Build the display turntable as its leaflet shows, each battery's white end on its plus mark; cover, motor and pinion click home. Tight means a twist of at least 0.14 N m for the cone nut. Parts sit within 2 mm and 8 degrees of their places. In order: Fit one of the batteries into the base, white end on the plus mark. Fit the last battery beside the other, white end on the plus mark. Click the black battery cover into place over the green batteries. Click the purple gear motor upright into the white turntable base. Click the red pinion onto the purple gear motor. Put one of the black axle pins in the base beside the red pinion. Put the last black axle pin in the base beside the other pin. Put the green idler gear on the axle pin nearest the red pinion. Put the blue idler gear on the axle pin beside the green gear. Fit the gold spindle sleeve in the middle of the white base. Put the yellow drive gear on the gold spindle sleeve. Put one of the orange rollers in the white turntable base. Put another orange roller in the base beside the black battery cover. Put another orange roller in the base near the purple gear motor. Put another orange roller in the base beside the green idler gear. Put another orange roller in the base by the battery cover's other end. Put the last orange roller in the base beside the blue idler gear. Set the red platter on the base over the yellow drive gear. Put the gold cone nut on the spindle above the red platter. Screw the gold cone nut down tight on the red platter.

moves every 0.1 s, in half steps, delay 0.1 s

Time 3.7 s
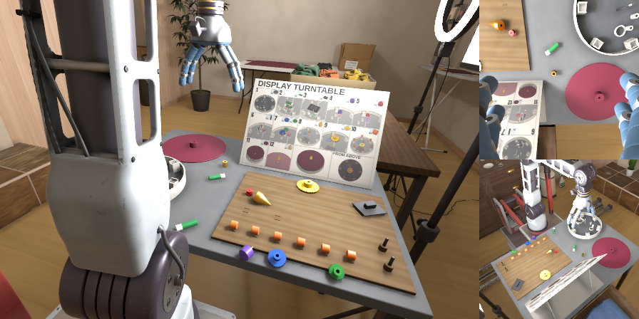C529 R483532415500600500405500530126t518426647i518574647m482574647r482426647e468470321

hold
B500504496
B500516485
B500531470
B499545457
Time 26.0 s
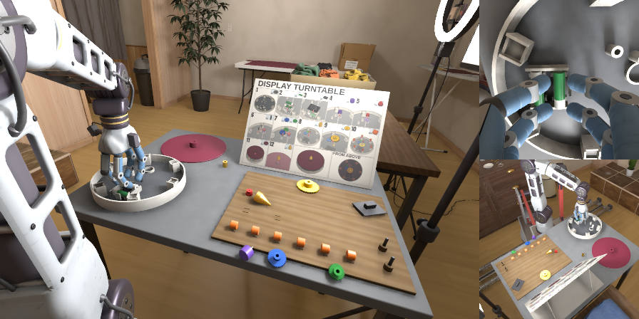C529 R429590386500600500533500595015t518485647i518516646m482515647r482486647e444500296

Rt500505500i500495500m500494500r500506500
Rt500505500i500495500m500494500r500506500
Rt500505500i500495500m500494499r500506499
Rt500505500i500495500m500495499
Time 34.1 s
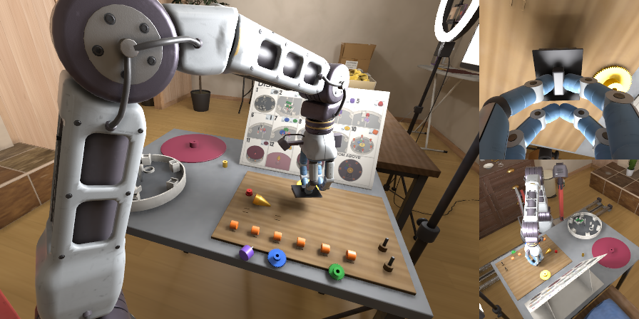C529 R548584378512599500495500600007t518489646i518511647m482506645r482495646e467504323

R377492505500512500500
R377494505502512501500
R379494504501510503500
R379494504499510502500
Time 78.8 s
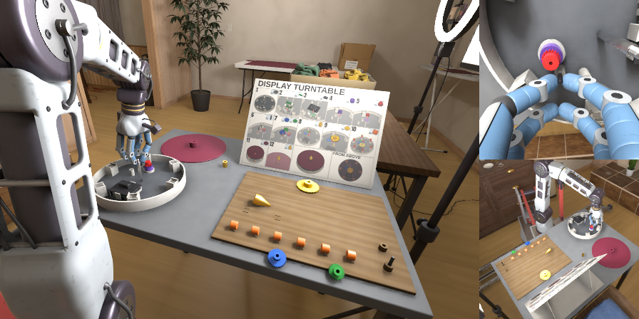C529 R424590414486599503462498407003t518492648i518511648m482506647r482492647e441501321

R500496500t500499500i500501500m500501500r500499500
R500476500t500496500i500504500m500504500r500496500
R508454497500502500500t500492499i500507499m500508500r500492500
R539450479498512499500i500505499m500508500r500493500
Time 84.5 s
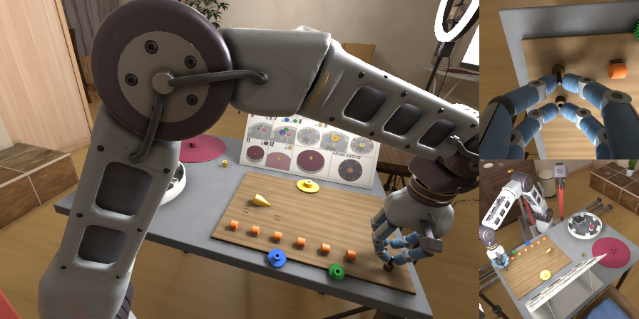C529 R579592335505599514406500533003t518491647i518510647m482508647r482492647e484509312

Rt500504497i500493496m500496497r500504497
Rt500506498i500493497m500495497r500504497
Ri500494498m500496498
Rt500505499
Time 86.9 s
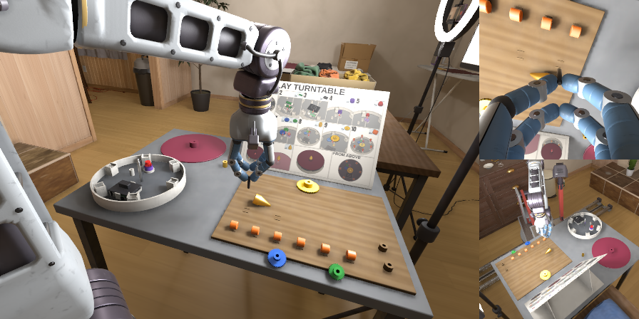C529 R506569370501599513400500501002t518492647i518510647m482506646r482493646e435501298

R388494555501486503500
R387496553501486503500
R389498553502484501500
R388498555502484501500
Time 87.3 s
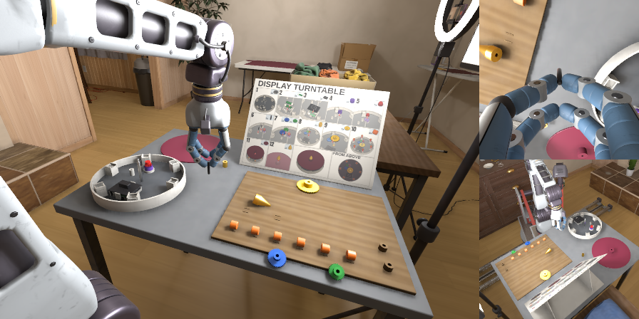C529 R482568381499599513400500491002t518492647i518510647m482506646r482493646e434501291

R388498555501486503500
R388500555501486503500
R388502555501486503500
R387506557501486503500
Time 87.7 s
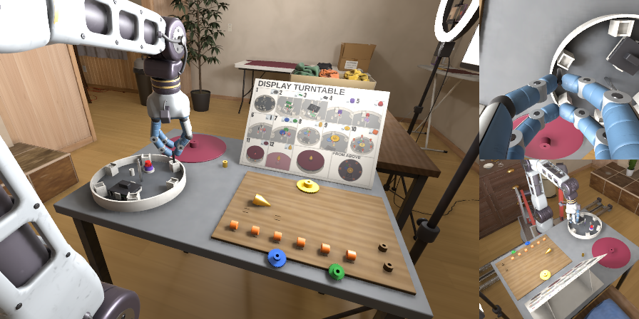C529 R461568391498599513402500481002t518492647i518510647m482506646r482493646e440501291

R387508557501486503500
R388514555501484503500
R393522553501486503500
R420548540501490503500
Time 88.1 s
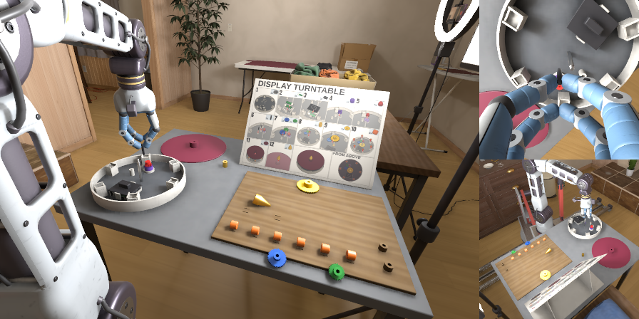C529 R434570404496599513405500470002t518492647i518510647m482506646r482493646e443500301

R452570528501494503500
R481568514
R495550507
R499526502
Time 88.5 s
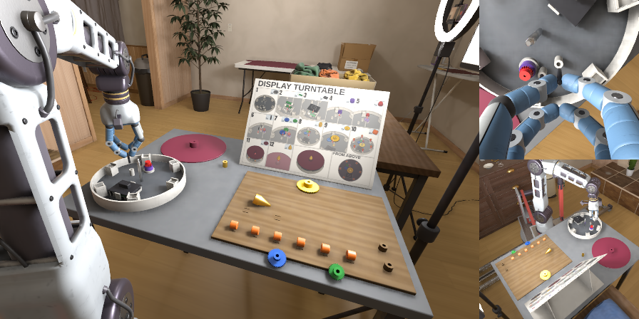C529 R422582409495599513406499465002t518492647i518510647m482506646r482493646e442500310

hold
hold
hold
R502502501
R502506501
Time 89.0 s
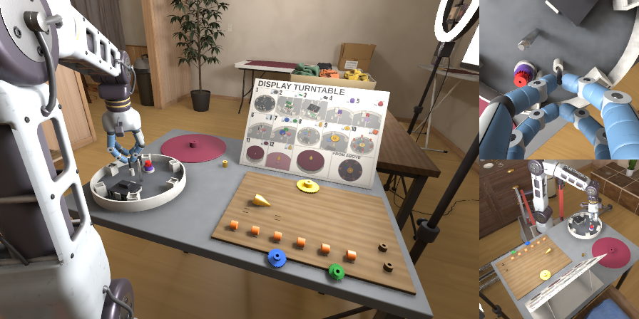C529 R422585410494599513406499465002t518492647i518510647m482506646r482493646e442500310

R502510501498500499500
R502510501
R500510500
R500508500
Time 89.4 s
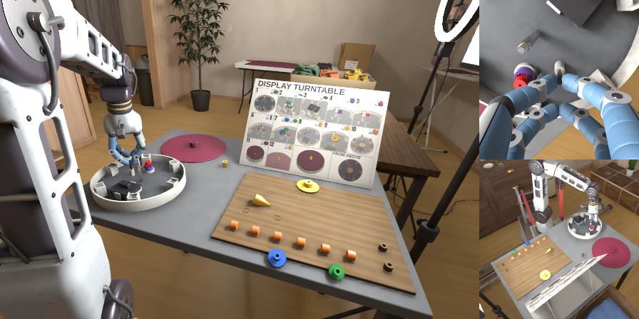C529 R422587410494599512406499465002t518492647i518510647m482506646r482493646e442500311

R499508502
R500510500
R500510500
R500510500
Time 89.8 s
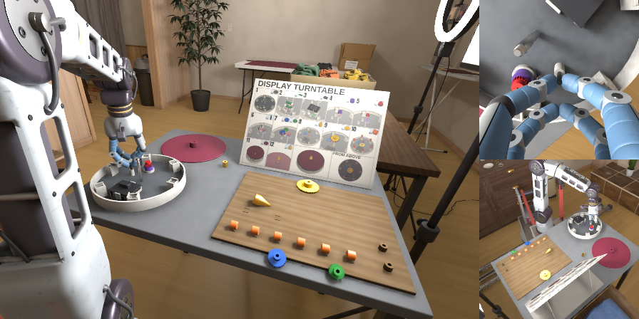C529 R422589410494599513406499465002t518492647i518510647m482506646r482493646e442500312

R500508500
hold
hold
Rt500503498i500495498m500497499r500503499
R500498500t500501500i500498500m500499500r500501500
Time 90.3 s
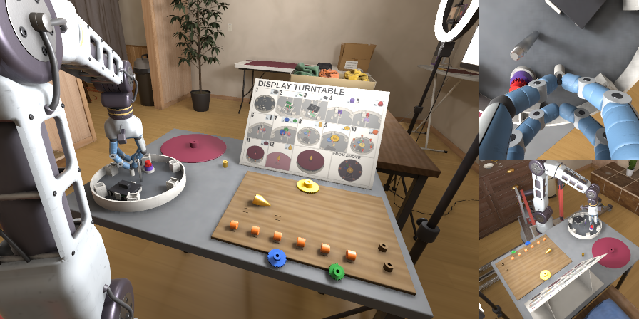C529 R422590410494599513406499465002t518492647i518510647m482506646r482493646e442500312

Rt500499500i500501500m500501500r500499500
hold
Rt500499500i500501500m500501500r500499500
R500496500t500499500i500501500m500501500r500499500
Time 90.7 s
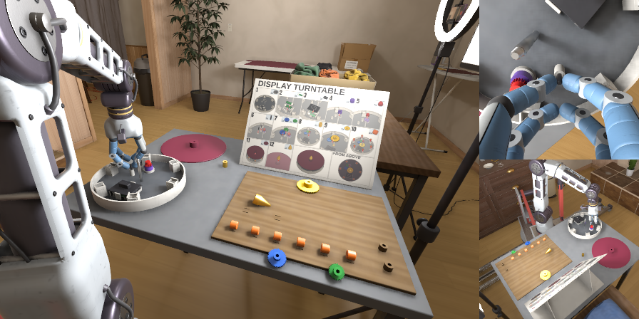C529 R422590410494599513406499465005t518491647i518511647m482507646r482492646e442500312

R500476500t500497500i500503500m500503500r500497500
R506452496500504500500t500493500i500506500m500507500r500493500
R534440475500522500500t500491499i500509499m500511500r500489500
R565442453501542498500r500491501
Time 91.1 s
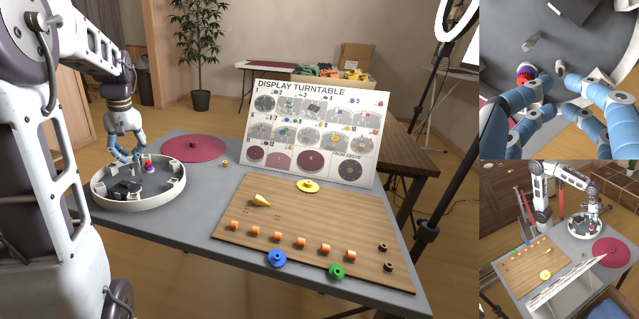C529 R423583409495599513405499468013t518486647i518515647m482511646r482488646e442500310

R587454437501556498500i500504500
R598470430501562498500t500498500
R604482428502566496500
R604488428502568496500r500499500
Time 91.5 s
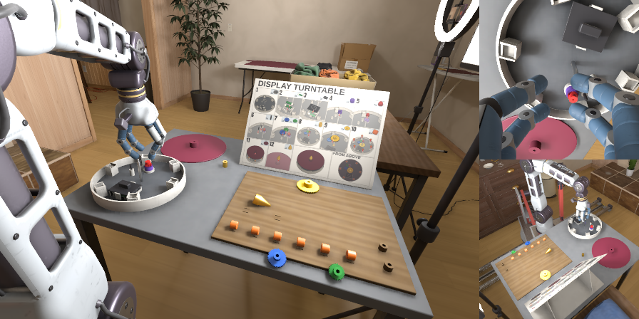C529 R442574396501599515400500508024t518480646i518520647m482519646r482481647e443501294

R602492427505568498500
R602494427506566496500
R602496427508566497500
R604498428510566498500
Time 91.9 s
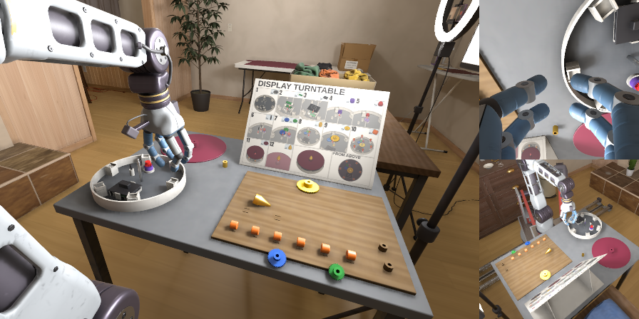C529 R462572382509598516413500549024t518480646i518520647m482519646r482480647e438503279

R604502428510566498500
R604504428512566498500
R604506428512566496500
R604506428514564497500
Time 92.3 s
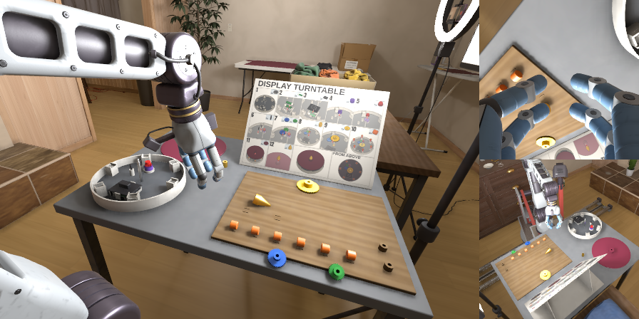C529 R487572365518597518451493587024t518480646i518520647m482519646r482480647e424506274

R604508428516564498500
R604510428518564499500
R604514428518564499500
R604516428520564500500
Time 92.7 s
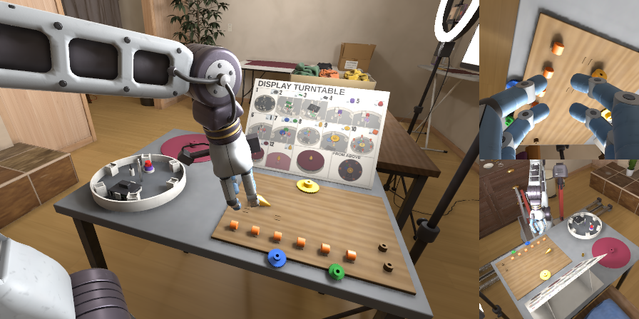C529 R508574349527594519496481598024t518480646i518520647m482519646r482480647e413507283

R604518428522564500500
R605522429524562499500
R605528429524562499500
R604534428524560499500
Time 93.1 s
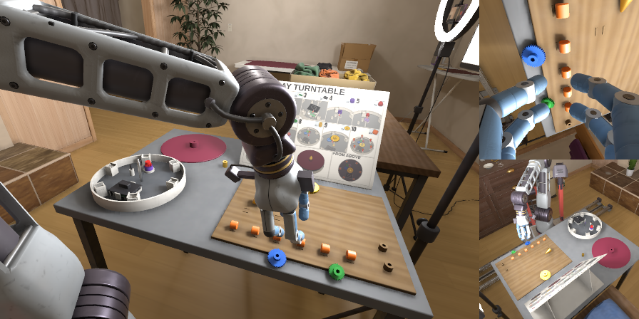C529 R530578334535591521539465585024t518480646i518520647m482519646r482480647e416504298

R597544434523556501500
R585552442522548500500
R559552462515532500500
R533544479507518499500
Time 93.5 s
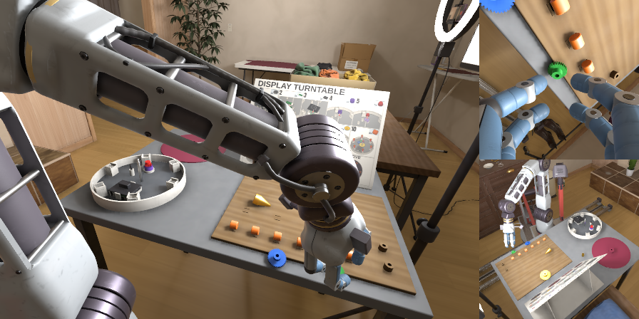C529 R549587321542588521567454558024t518480646i518520647m482519646r482480647e431501305

R512526492503508499500
hold
hold
hold
R502502501502504501500
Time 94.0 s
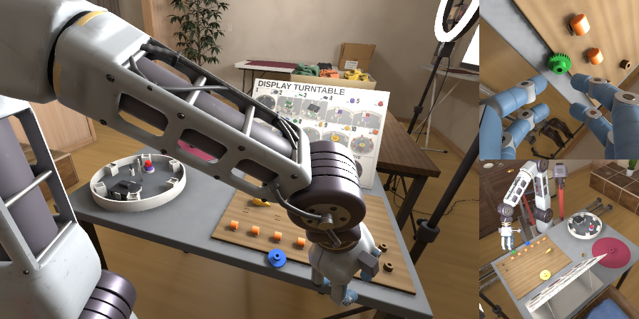C529 R552592319543588521570453553024t518480646i518520647m482519646r482480647e437500305

R501504503502506505500
R503506503501510507500
R502508505502514510500
R502512505502516510500
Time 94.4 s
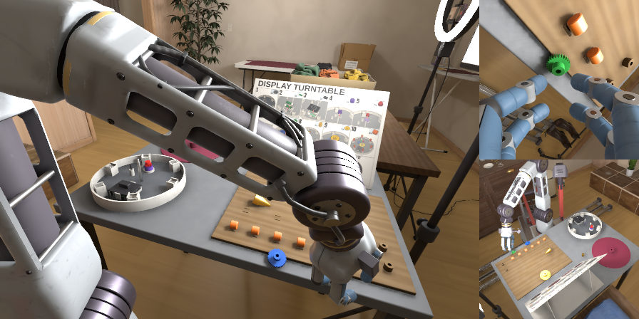C529 R552593320541589519575455548024t518480646i518520647m482519646r482480647e438500305

R502512505502514510500
R502514510
R502514510501504503500
R502510505
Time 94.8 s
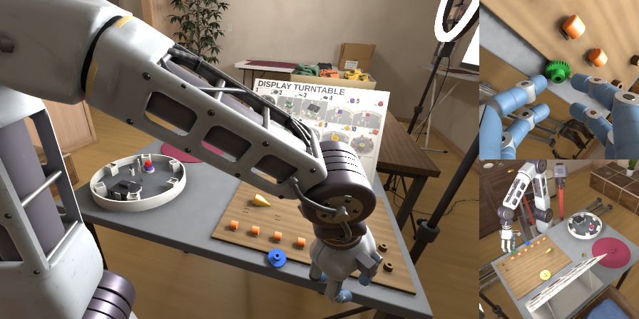C529 R552595321538591518581458542024t518480646i518520647m482519646r482480647e441500305

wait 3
Rt500503500i500496500m500498501r500504500
Rt500505500i500494500m500496501r500505500
Rm500496500r500505500
Rt500505500i500494500m500494500r500505500
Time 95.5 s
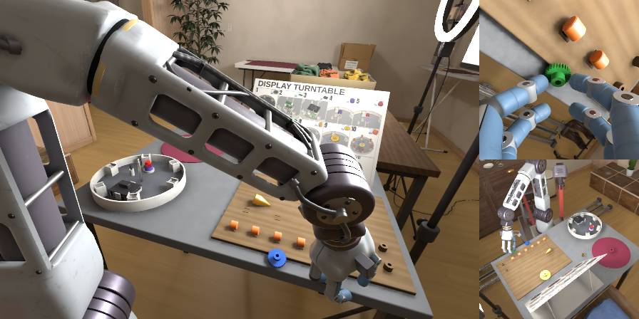C529 R552597322538591517581459541019t518482646i518518647m482518647r482483647e442500305

Rt500505500i500494500m500494500r500505500
Ri500494500m500495500r500505500
Rt500499500i500499499m500494500r500505500
Rm500494500r500506500
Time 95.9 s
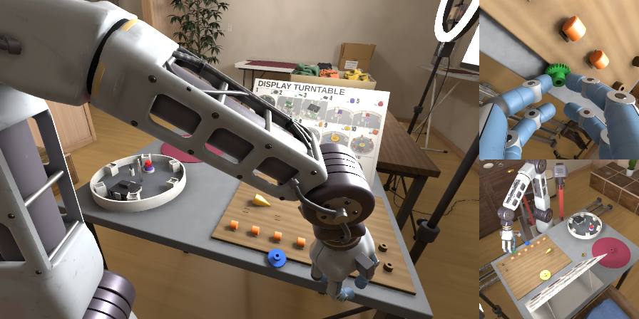C529 R552596322538591517581459541011t518486647i518514648m482512647r482488647e442500305

Rm500494500r500506500
Rt500503499i500496499m500498499r500502499
Rt500507498i500491497m500494497r500506497
Rt500508497i500489496m500493495r500507495
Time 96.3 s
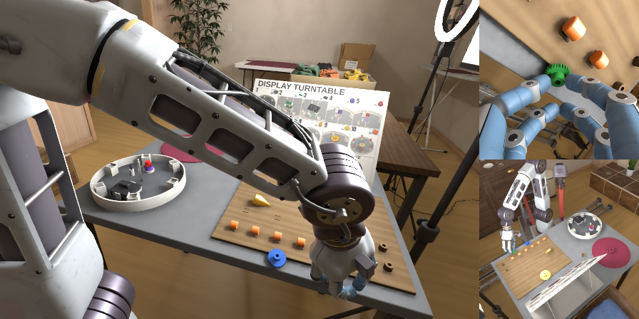C529 R552597322538591517581459541013t518485647i518514647m482507647r482493647e442500305

R496488505500498500500i500489496
R488468508498496499500t500506498i500488496r500506497
R468452524494490498500i500489496
R440446546491482496500m500494498
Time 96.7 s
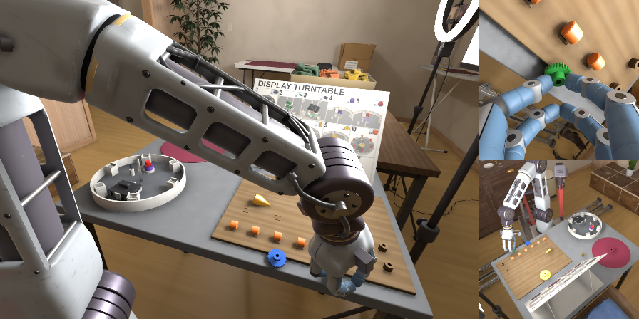C529 R551593323538591518581459542010t518487646i518513647m482506645r482494645e440500305

R416450562489474495500
R404460570487470495500
R400468573487470495500
R399474575487470495500
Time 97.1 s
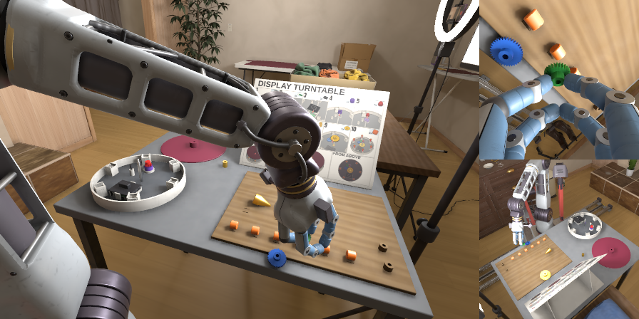C529 R535583335538591516570460559010t518487647i518513647m482506646r482494645e423502300

R399480577486470496500
R399484577486468496500
R399484575486468496500
R401486576486468496500
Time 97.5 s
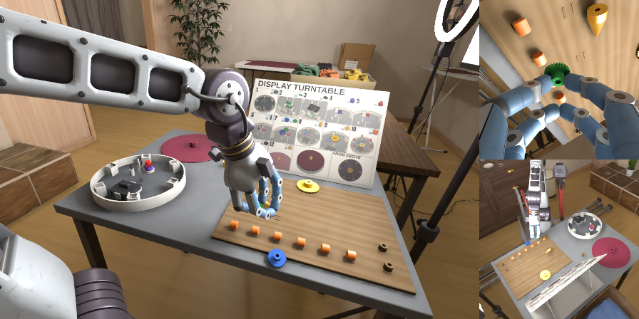C529 R514578351538591515554465577010t518487647i518513647m482506646r482494645e416506284

R403490577488470497500
R403492577488470497500
R401494576486470496500
R399494577486468496500
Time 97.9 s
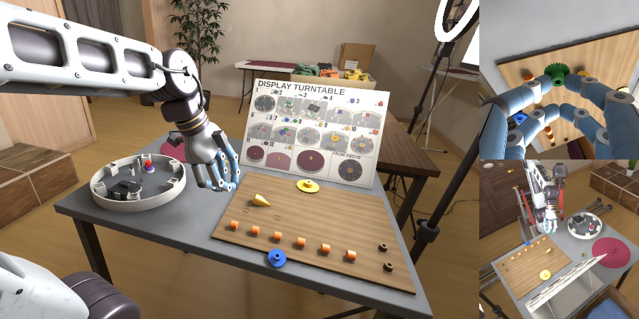C529 R493575367539591515534471590010t518487647i518513647m482506646r482494645e427506273

R398496579486468496500
R397498581486468496500
R396500583486468496500
R395502580486468498500
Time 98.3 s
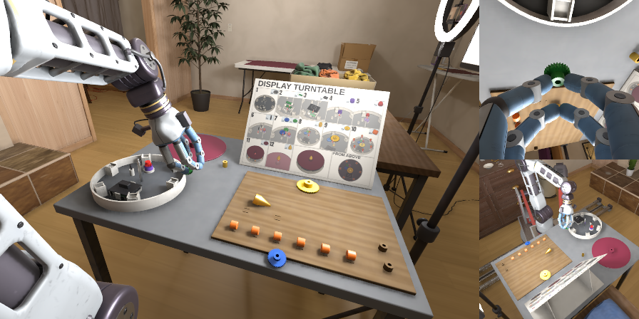C529 R471574383539591514511480597010t518487647i518513647m482506646r482494645e441503281

R395506580484468498500
R397508581484468496500
R397514581486468496500
R401520576486468498500
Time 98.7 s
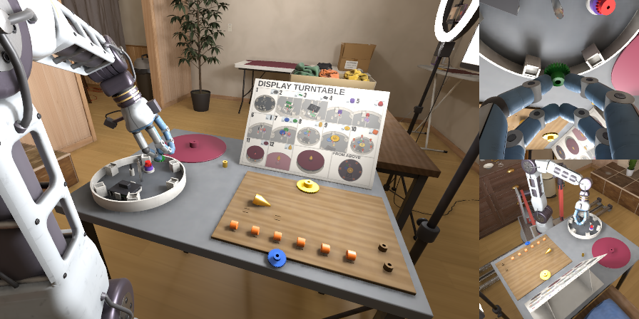C529 R449575400539591512488492599010t518487647i518513647m482506646r482494645e444500301

R417528563487474499500
R450538538494484500500
R480538518
R496522505500498500500
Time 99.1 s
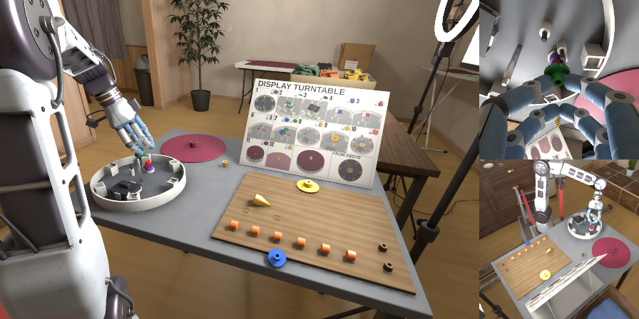C529 R433579412539591512471500596010t518487647i518513647m482506646r482494645e438501318

hold
hold
R500500500
R498502499504500500500
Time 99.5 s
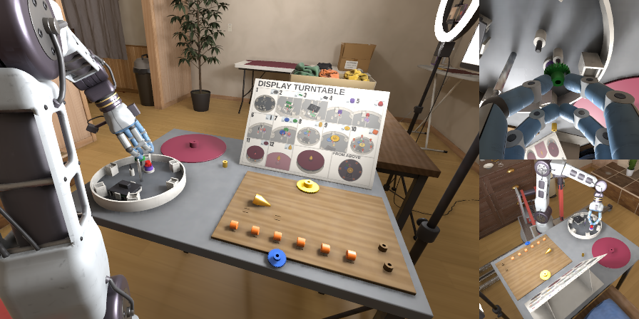C529 R432583413539591512469500595010t518487647i518513647m482506646r482494645e438501319

R499504497509500499500i500488495
R499504497510500498500
R498506499507500499500
R498510499504500500500
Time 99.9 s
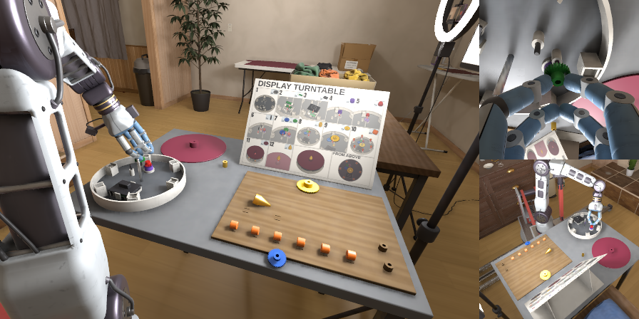C529 R432584413540590517469496595010t518486647i518513647m482506646r482494645e438501317

R500512500
R500512500
R500512500
R500512500
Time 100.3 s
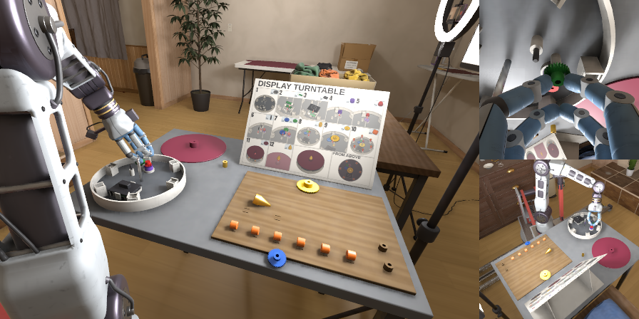C529 R432586413540590518469494595010t518486647i518513647m482506646r482494645e438501317

R500510500
R500506500
hold
hold
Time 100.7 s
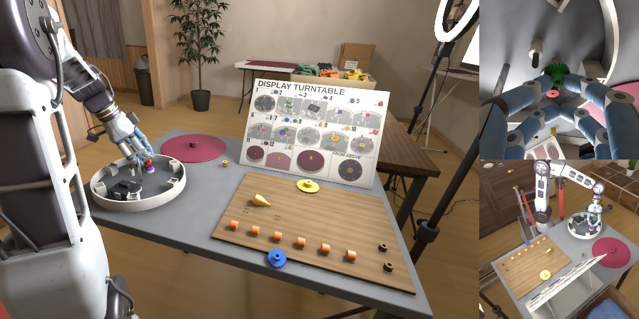C529 R432588413540590518469494595010t518486647i518513647m482506646r482494645e438501317

Rt500505499i500490496r500505498
Rt500502499i500496498m500498499r500502499
Rt500499500i500501500m500501500r500499500
hold
Rt500499500i500501500m500501500r500499500
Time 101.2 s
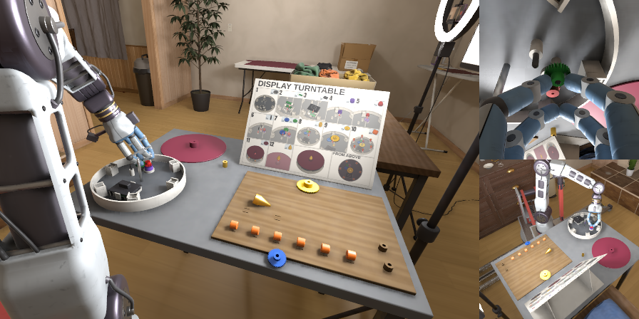C529 R432588413540590518469494595012t518485647i518514647m482507646r482493646e438501317

R500496500t500499500i500501500m500501500r500499500
R500476500t500497500i500502500m500502500r500498500
R504454495502502501500t500494500i500505500m500508500r500493500
R528440475506516507500t500493500i500507500m500512501r500488501
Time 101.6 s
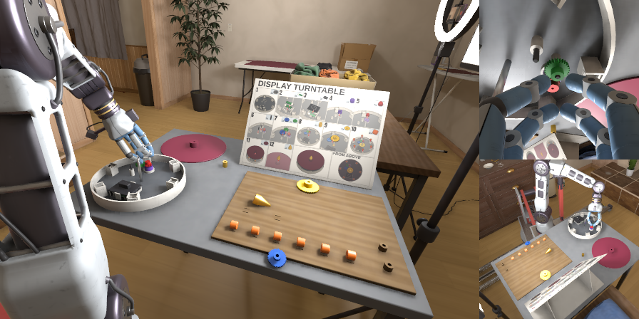C529 R432586413540590518469494595015t518484647i518515647m482508646r482492646e438501317

R553438451510532513500t500495500m500511501r500489501
R574448431514546519500t500499500m500508501
R584466422518554520500i500501499m500504500r500496500
R590480418516558520500
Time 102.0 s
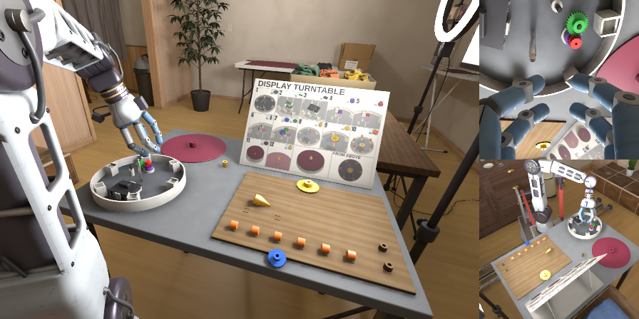C529 R444573402534592517496484599027t518478647i518521647m482520647r482480647e443500303

R589488416513560521500
R589494416513560521500
R589496416511560520500
R588500418509560519500
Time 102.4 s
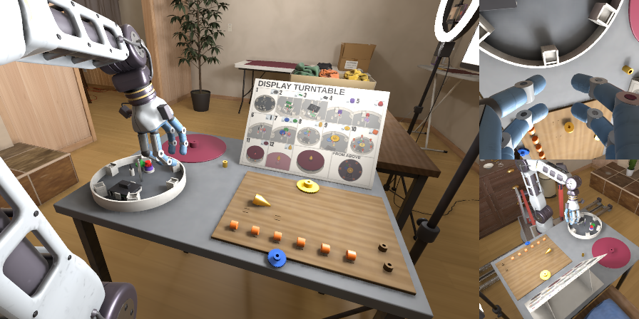C529 R460571386527595514536477590026t518478647i518521646m482521647r482479646e443502283

R588502420508560516500
R588504420506560516500
R587508421506558516500
R585512421505558515500
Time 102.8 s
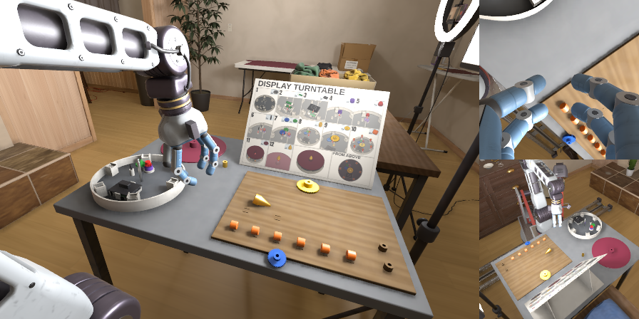C529 R479571368519598510574479564026t518478647i518521646m482521647r482479646e430505274

R585514421502558516500
R587518421500560515500
R591522421498560514500
R592530419498560514500
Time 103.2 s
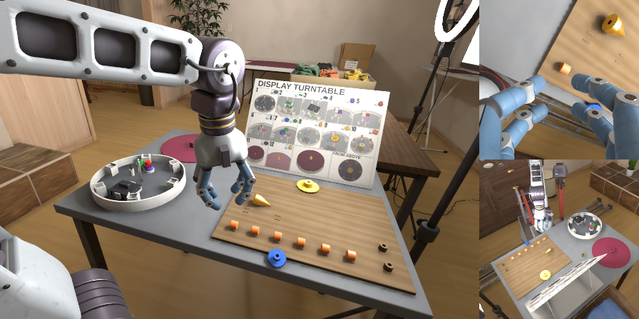C529 R499575349509599507597490520026t518478647i518521646m482521647r482479646e419505284

R590538420496560514500
R582548428495556511500
R571556439496548509500
R550556458496532505500
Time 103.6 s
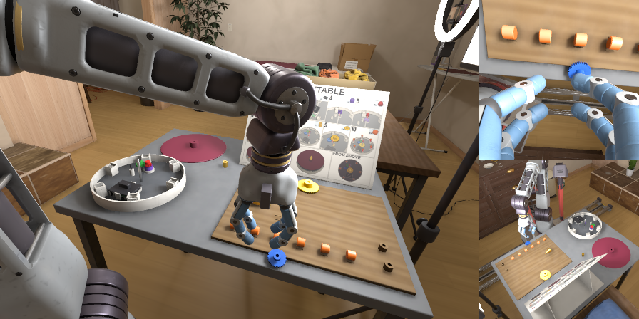C529 R516583333501600504597500478026t518479647i518521646m482521647r482479646e426502299

R526548478497516503500
R511528494497506501500
hold
R502502501
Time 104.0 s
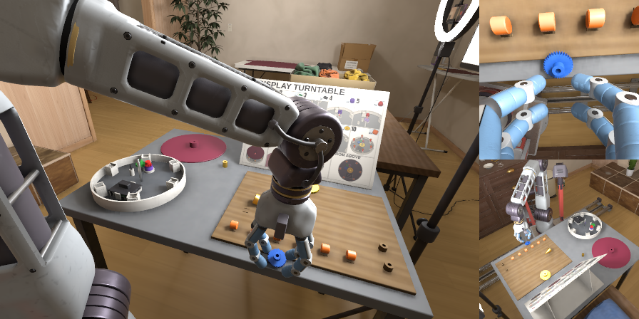C529 R521592328499600503594502466026t518479647i518521646m482521647r482479646e434500303

hold
hold
hold
R500510504501500498500
R499520508
